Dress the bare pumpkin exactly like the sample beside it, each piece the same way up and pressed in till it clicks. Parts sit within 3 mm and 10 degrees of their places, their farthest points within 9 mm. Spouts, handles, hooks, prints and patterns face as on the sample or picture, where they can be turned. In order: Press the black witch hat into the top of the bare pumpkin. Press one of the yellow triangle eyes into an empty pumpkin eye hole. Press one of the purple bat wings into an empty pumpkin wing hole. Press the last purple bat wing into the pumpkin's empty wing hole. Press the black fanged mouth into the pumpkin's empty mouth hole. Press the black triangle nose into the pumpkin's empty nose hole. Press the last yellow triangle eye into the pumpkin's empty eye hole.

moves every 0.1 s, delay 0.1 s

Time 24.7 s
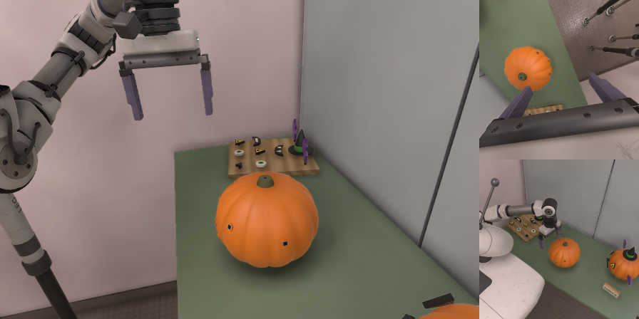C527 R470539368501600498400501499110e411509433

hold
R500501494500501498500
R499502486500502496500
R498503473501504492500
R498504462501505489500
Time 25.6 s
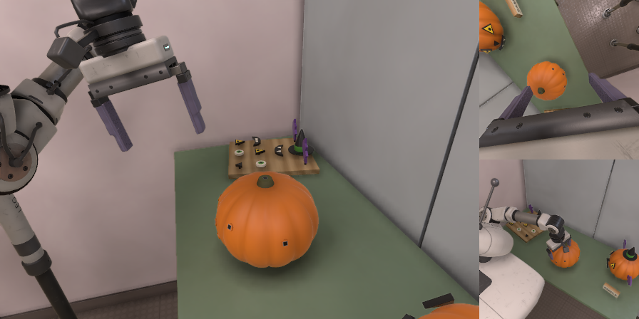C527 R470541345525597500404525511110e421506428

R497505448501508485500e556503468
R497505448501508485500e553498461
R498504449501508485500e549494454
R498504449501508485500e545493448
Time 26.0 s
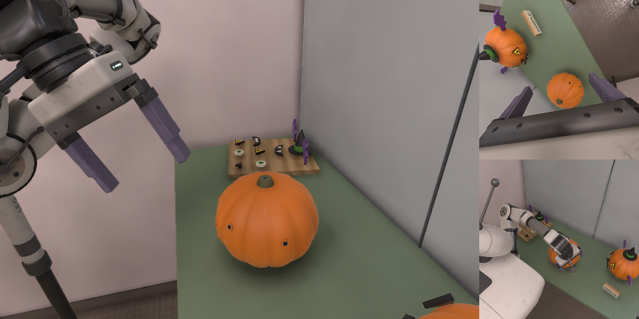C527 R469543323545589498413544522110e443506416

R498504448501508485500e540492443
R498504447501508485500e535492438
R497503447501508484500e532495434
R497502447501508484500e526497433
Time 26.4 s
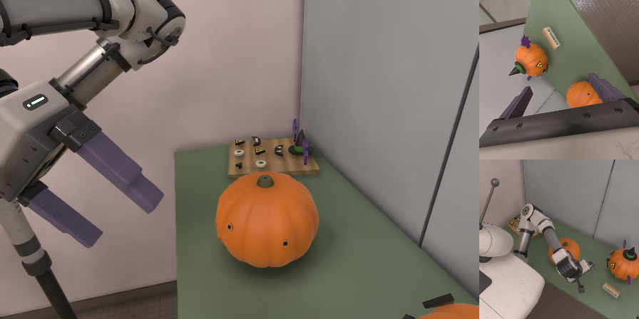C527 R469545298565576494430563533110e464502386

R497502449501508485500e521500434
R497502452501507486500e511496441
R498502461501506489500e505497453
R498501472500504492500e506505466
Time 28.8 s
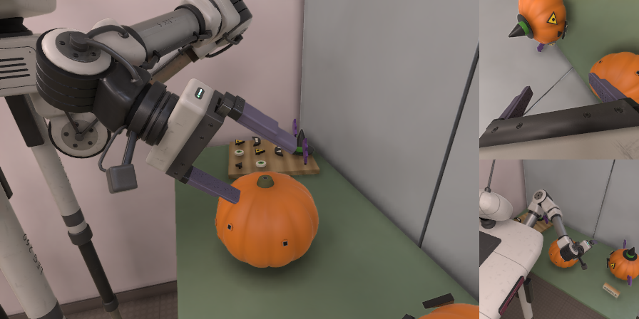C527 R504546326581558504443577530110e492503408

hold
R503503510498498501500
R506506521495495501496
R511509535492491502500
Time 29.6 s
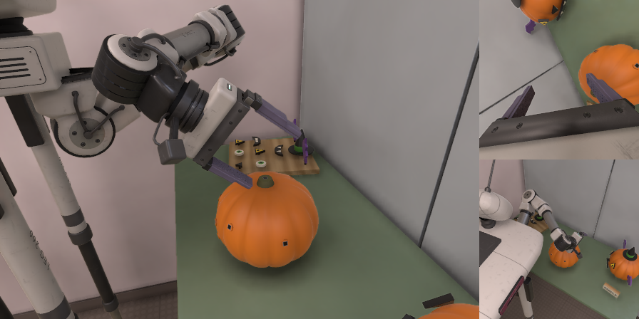C527 R510552347578562508437578506099e488510428

R516514553488486502497e463515557
R516513552488486503500e460519554
R516513551488487503497
R517513551488487503500
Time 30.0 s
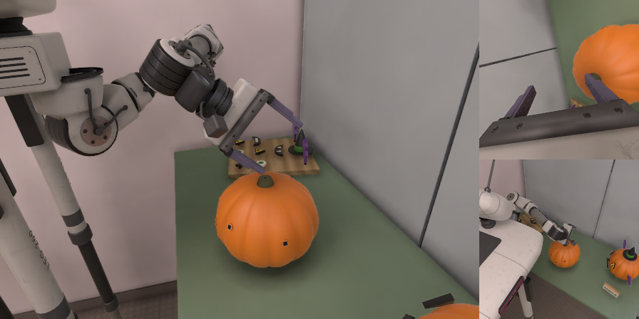C527 R517557370574566512436574480093e474520451

R516513552488486503497
R516513552487486502500
R516513552487486502496
R517513551488487502500
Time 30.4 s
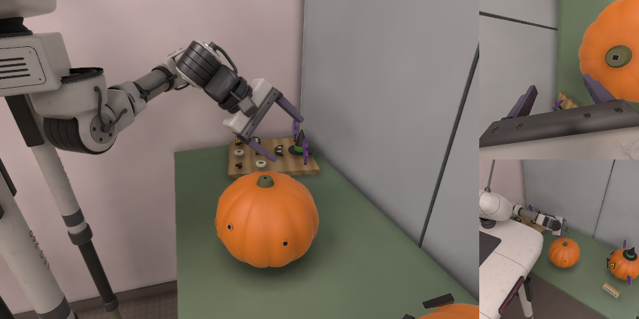C527 R524564394568572513441565452086e452538471

R517513551488486502497
R517513552488486503500
R516512552487486503497
R517512552488487502500
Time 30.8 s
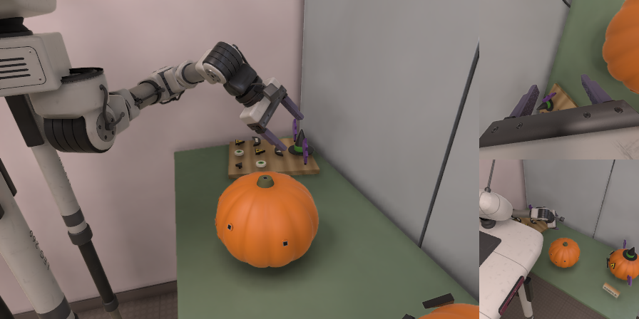C527 R530570416563577513450552431080e437550476

R517513552488487502497
R517513552488486502500e484524501
R517512551487486502497
R517512552488486502500
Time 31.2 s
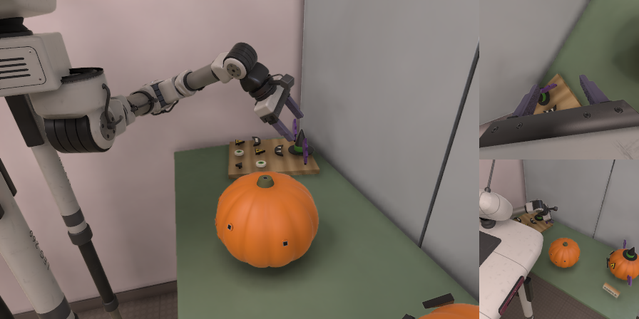C527 R536576438558581510464537414074e429560477

R517512552488487502497
R517512552488487502500
R517512552488486503496
R517512552488486503500
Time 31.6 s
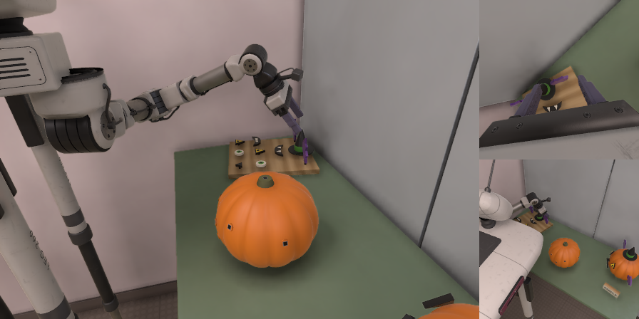C527 R542581456554584507478522405067e427564476

R517513552488486502500
R516515549489487501500
R514516542490489501500
R509518528494493501500
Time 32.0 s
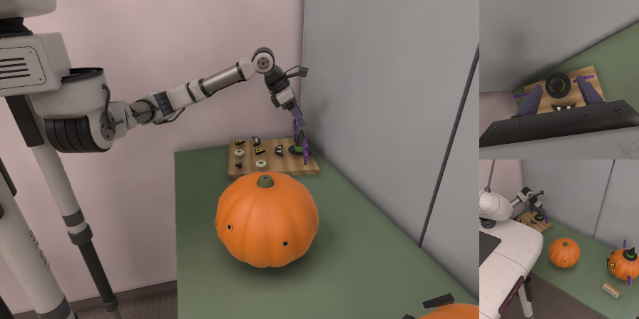C527 R548588479551586501498503400067e432566475

R505517513497496501497
R502512503
hold
hold
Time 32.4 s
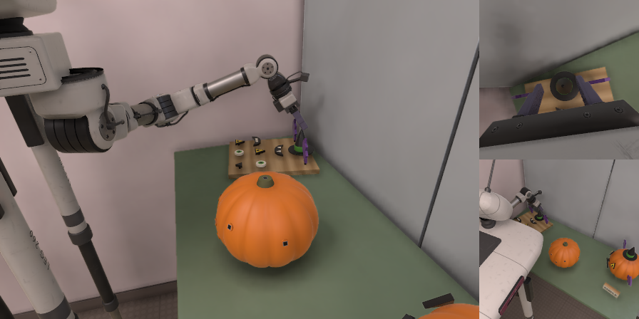C527 R550593482550587501502500400064e433568475

hold
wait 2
R499503499500497500500
R499508498499493500500
R498518497499490501500
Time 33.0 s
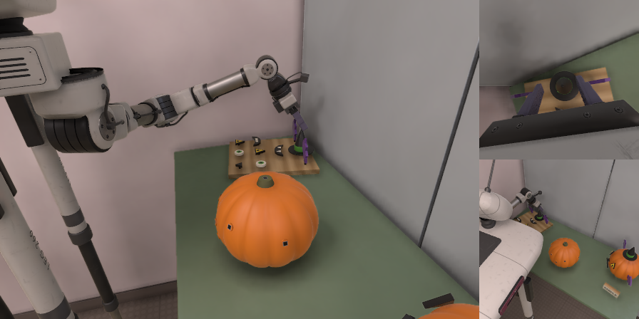C527 R549594482550587502504500400064e433568475

R498528497499490502500
R499535498500494501500
R499537500
R499531500500499500500
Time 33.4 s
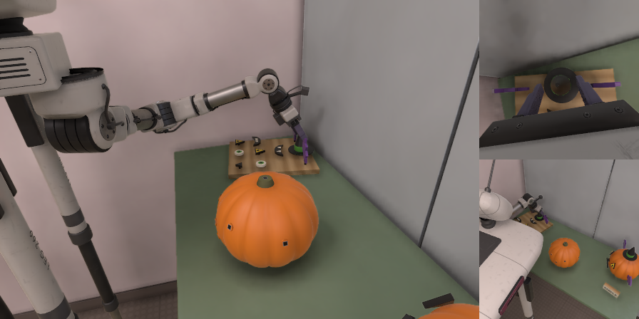C527 R549607481548587507515500401064e431575473

R499523500e498515495
R500512500
hold
hold
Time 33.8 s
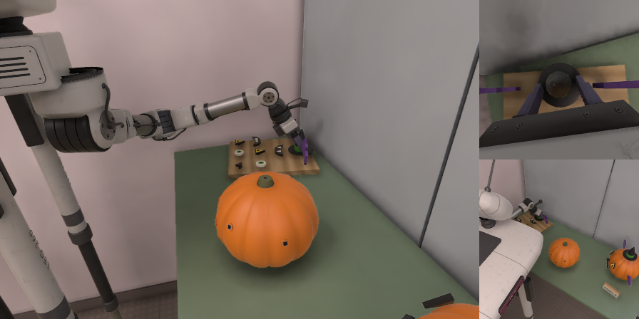C527 R548613481548587507516499401064e430579472

R500500500500500500460
R500500500500500500460
R500500500500500500460
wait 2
R500500500500500500460
R500500500500500500490
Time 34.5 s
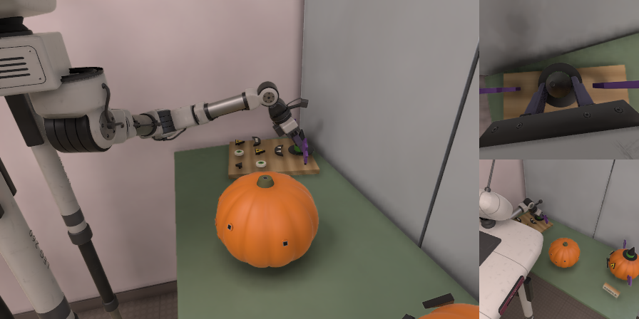C527 R548613481548588507516499401045e430579472

R500500500500500500490
R500500500500500500490
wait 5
R500491500
R500479500500501500500
R499464497500504500500
R497455493500507500500
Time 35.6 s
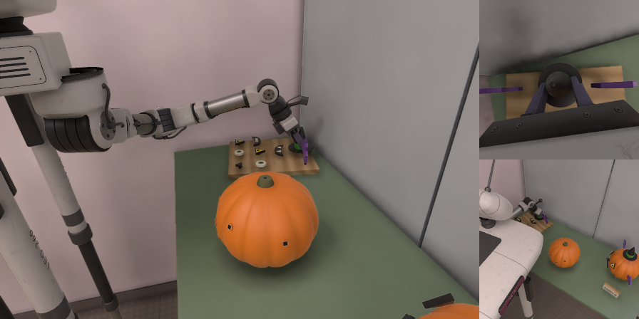C527 R549610481548588507516499401045e431577473

R494450488500512500500
R492450483500517500500
R490453479500519500500
R488456476500519500500
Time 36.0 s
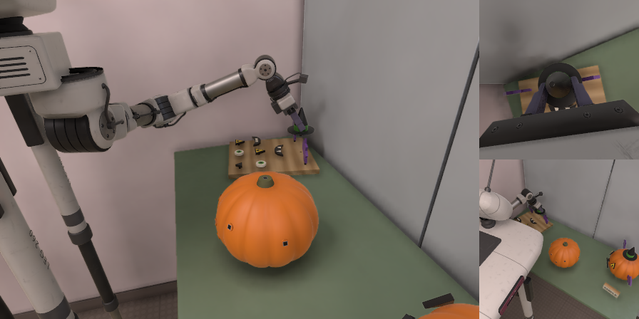C527 R546588476549587497496499400045e431565476

R487460474500519500500
R486463473500519500500
R484467470500519500500
R483470468500519500500e501491501
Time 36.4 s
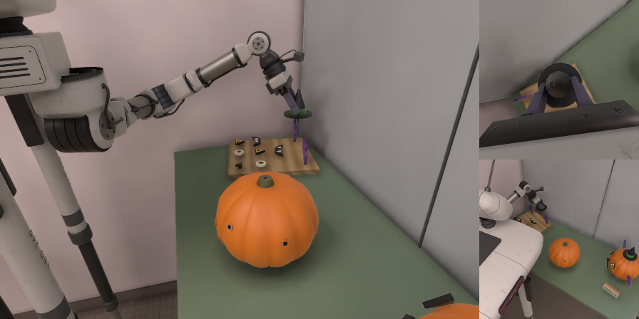C527 R541571465546587484470499405045e431558477

R482475466500519500500e503495500
R481478464500519500500
R479481462500519500500
R478484460500519500500
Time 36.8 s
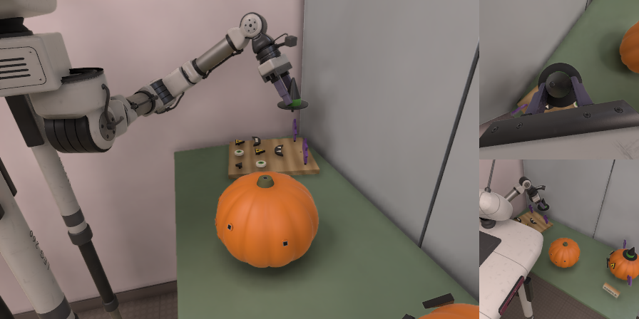C527 R535562452542587474448499415045e432557477

R477488458500519500500
R476491456500519500500
R473495454500519500500
R472498452499519501500
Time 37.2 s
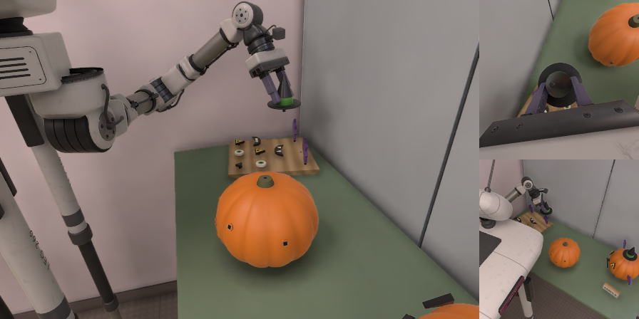C527 R526556435534587464427500432045e433556477

R472501451499518501500
R472504451500518500500
R472507451500517500500
R472509452499517500500
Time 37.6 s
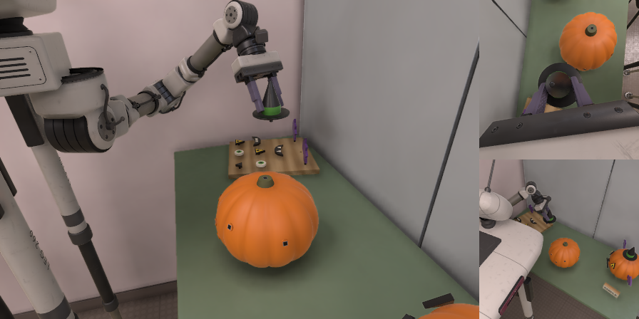C527 R513556412522587456410501456045e437558476

R475511454499515501500
R479512458500513501500
R488511467500508500500
R496509478499504500500
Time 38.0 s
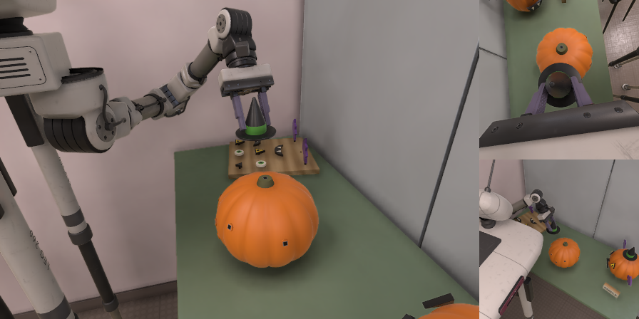C527 R504560394512587452403500475045e443560474

R500506489
hold
hold
hold
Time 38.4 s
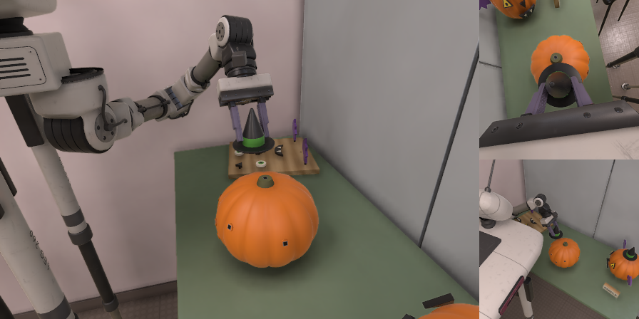C527 R504562390511587451403500477045e444561473

R502500491
R504501481e515498495
R507503469e525496491
R509504463500499499500
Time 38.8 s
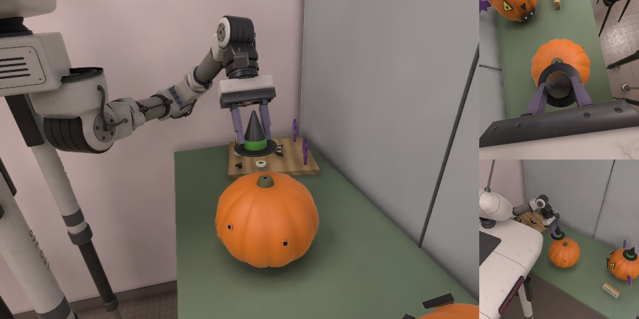C527 R506563383511587451403500477045e450560471

R507505466
R505505475
R503507487499500500500
R502508496
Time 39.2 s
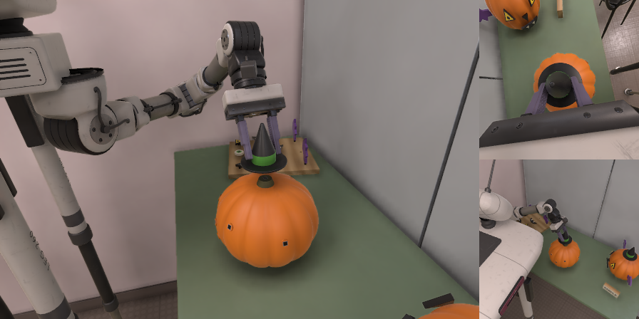C527 R508565372513587452403501476045e457558468

R500509500
R500508500
R500510500
R500511500
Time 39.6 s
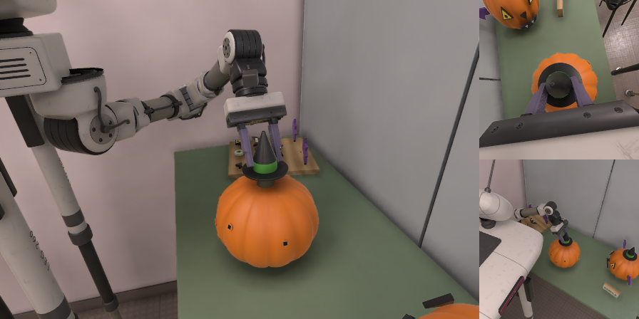C527 R509569371512586451403500476045e457561468

R500513501
R500513500
R500512501
R500511501
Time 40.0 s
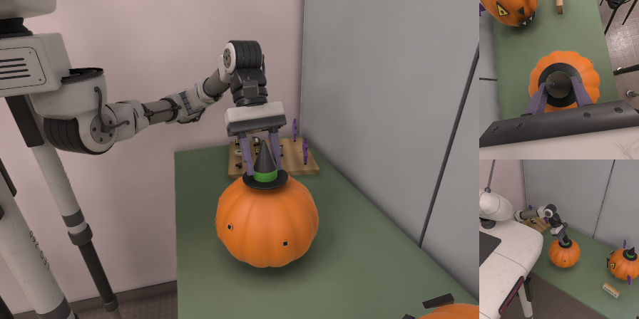C527 R509573371513586450403500476045e456564468

R500511501
hold
hold
R500505500501500500500
R500499500501500500513
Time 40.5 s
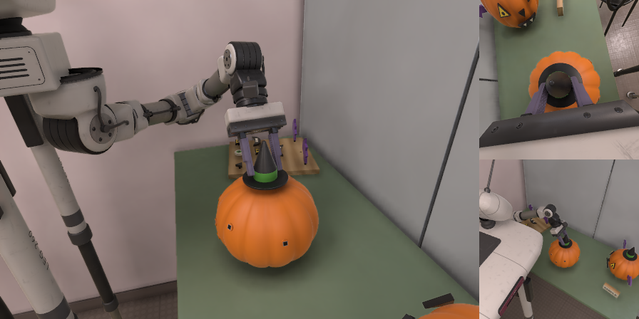C527 R509573371513585449403500476045e455565468

R499498500
hold
R500498500500500499500
hold
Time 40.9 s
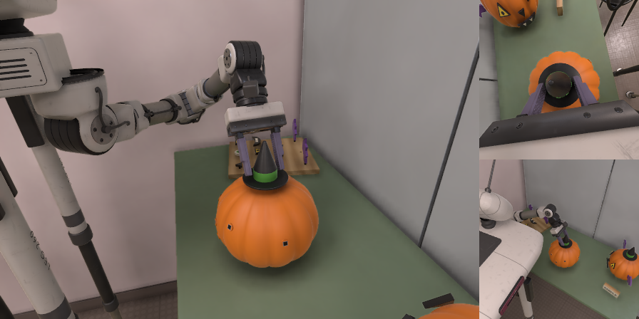C527 R508572371513586450403500476058e455564468

hold
hold
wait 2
R499490503
R498479506
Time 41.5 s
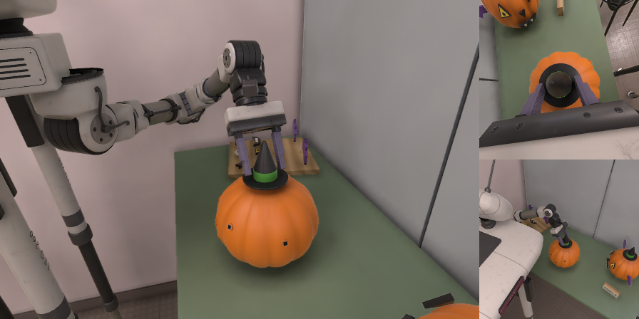C527 R509572371513585450403501476058e455564468

R497468509
R497462512
R498460519502498502500
R499465527504496503500
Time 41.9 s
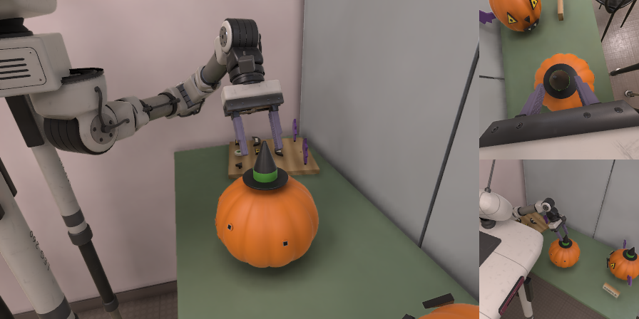C527 R508560375513585449403501476058e455557469

R500487539507493505500
R502511549510491508500
R503526554512489509500e470491512
R503529554513488509500e467484512
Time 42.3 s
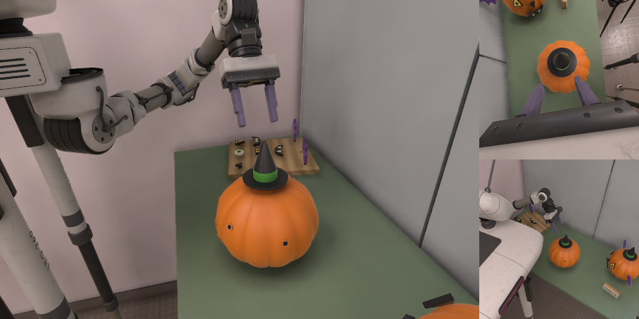C527 R507554390511590458406496467058e449549472

R503529554513488509500e466475510
R503529553512489510500e471475507
R503529553512489510500e475473504
R503528553513488509500e479470501
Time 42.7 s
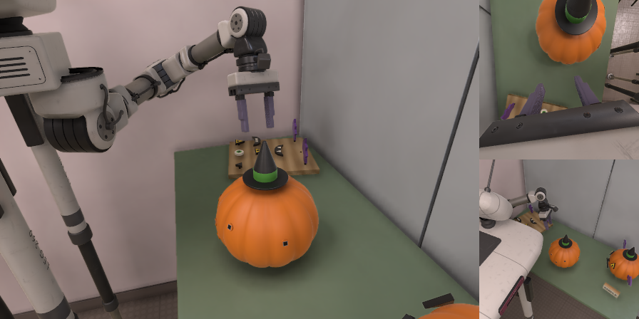C527 R508568415502597478415490449058e434539476

R502527554513488508500
R502527554513489509497
R502528553512489509497e496481497
R502528553513489509497e501477495
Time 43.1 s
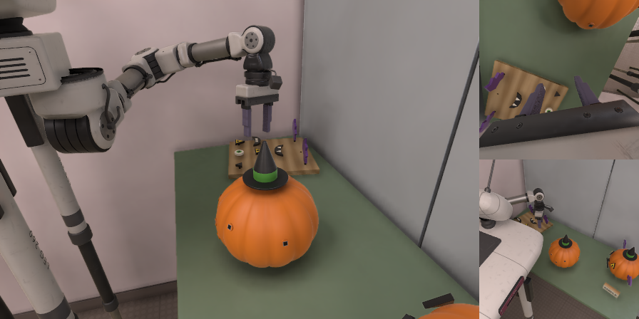C527 R508579437490599495426489434058e430531476

R502527553513488509500
R503527553513488509500
R503527553512489508500
R502526552512489508500
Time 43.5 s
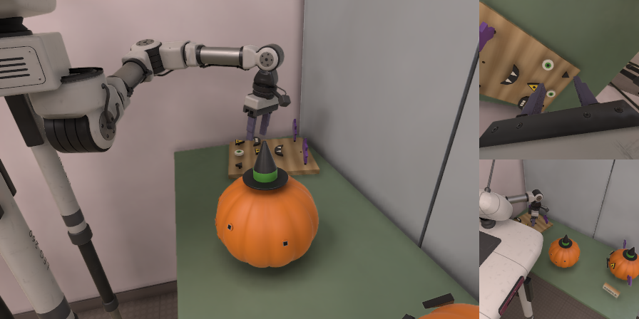C527 R508589457478597507437492422055e432528475

R502527548512490508500
R502528541511491507500
R502526526507494505500
R501522512
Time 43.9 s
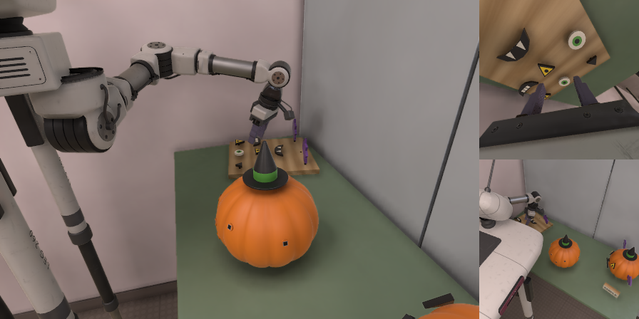C527 R508601478464591519451499413055e439531474

R501513503
R501505500
hold
hold
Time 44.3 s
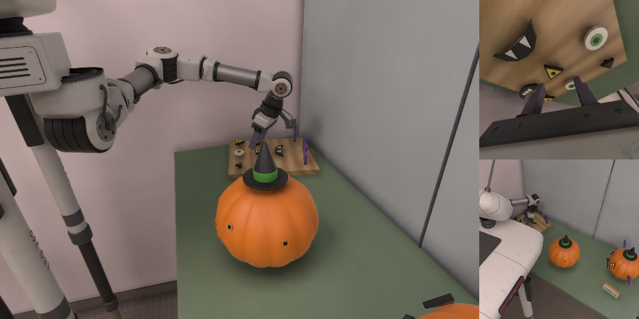C527 R508606480463591520452500412055e440533474

hold
hold
R500500499
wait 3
R501508502502499501500
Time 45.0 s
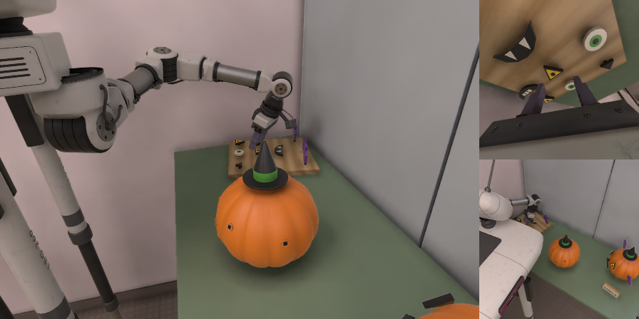C527 R508606479463591520452500412055e440533474

R502516504503499502500
R502520503
R501517501
R500510500
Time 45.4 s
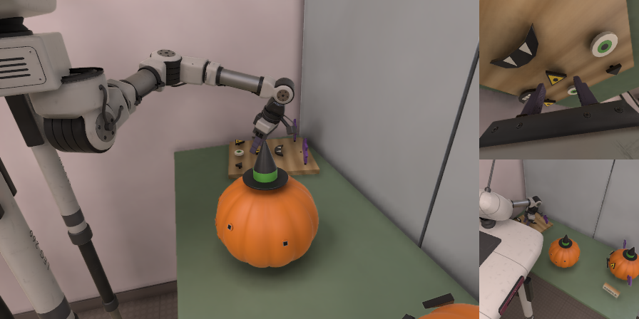C527 R509611480461589522453501412055e443536474

hold
hold
R500500500500500501460
R500500500500500501460
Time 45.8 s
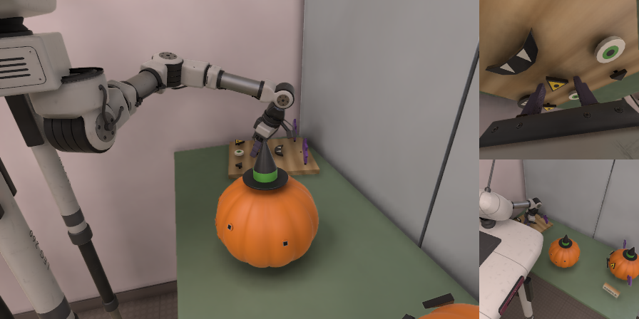C527 R509614481461589522453501412055e443537474

R500501500500500500460
hold
R499500500500500500460
R500499500500500500463
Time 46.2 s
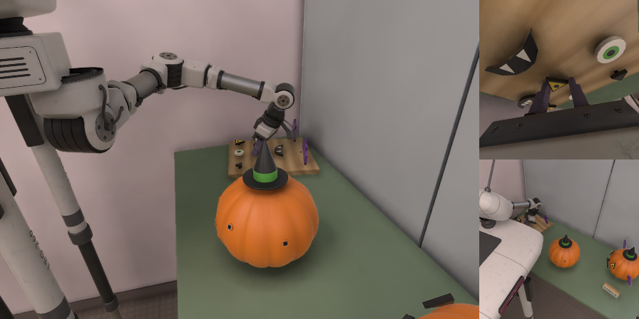C527 R509614481461589522453501412035e443537474

hold
R500500500
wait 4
R500498500
R500492500e500494500
R500483500e500486500
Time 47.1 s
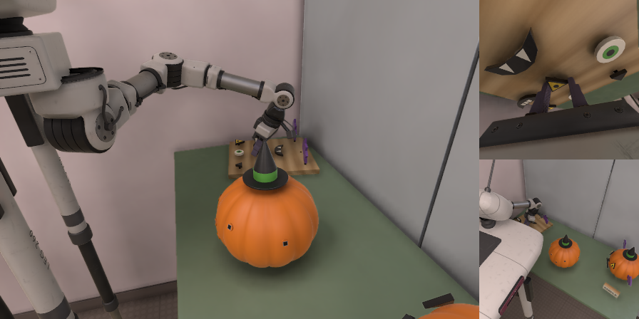C527 R509614481461589522453501412035e443537474

R500476500e500480500
R500476500e500479500
R500480500e500480500
R500481500e500481500
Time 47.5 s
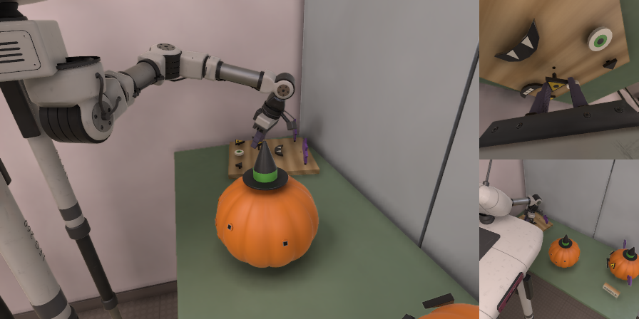C527 R509604481461589522453501412035e443528474

R500483500e500482500
R500482500e500482500
R500484500e501483500
R500489500e501486500
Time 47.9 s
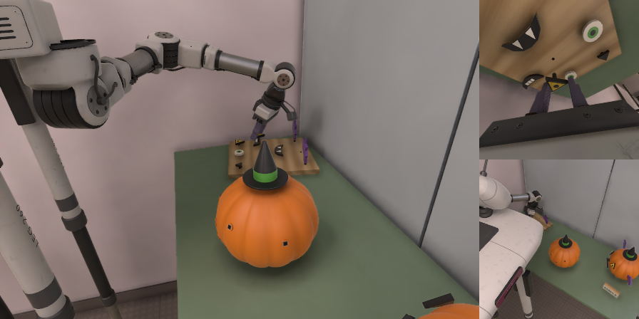C527 R509598481461589522453501412035e443522474

hold
hold
hold
hold
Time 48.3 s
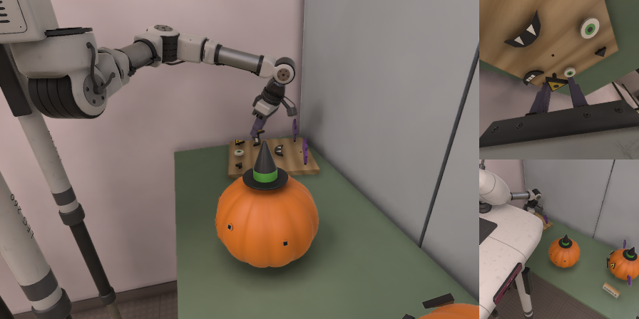C527 R509595481461589522453501412035e443519474

R500499499
R498497491501498498500
R496494481502497495500
R492489468503495492500
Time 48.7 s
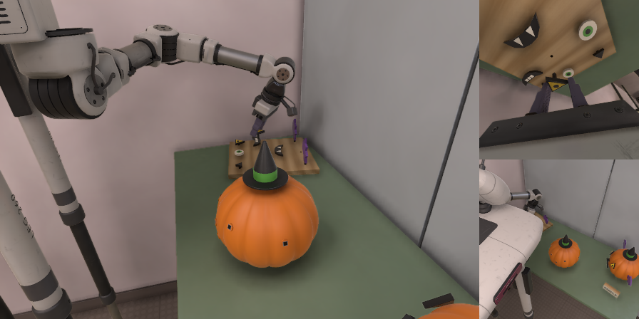C527 R508594477463590523455504411035e441518474

R490486459503494490500
R489485452504493488500
R488485450504492488500
R488485449504492488500e489492502
